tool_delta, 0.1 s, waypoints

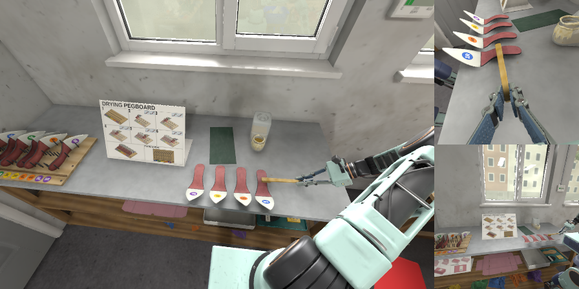R 380 717 406, -76 64 11, 7 -9 99, 13. Base. Head 6 49. Camera 762, 0 75 66, 100 0 0

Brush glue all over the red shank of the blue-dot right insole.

R522500529500501500497 B500500500 E499500
